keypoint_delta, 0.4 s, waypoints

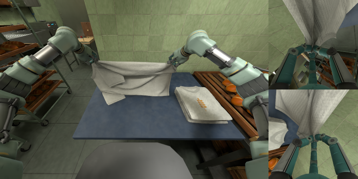R 277 285 597, 0 73 68, 0 -68 73, 4, tips 0 -4 147, 11 7 147, -10 8 147. L -295 272 607, 0 72 69, 1 69 -72, 4, tips 0 8 146, 10 -7 145, -6 -7 146. Base. Head 0 42. Camera 595, 0 67 74, 100 0 0

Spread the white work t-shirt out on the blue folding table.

R501521526499521483499466534t500532475i464478466m536476466 L500523523500519481500469529t500470478i466520469m534524465 B500500500
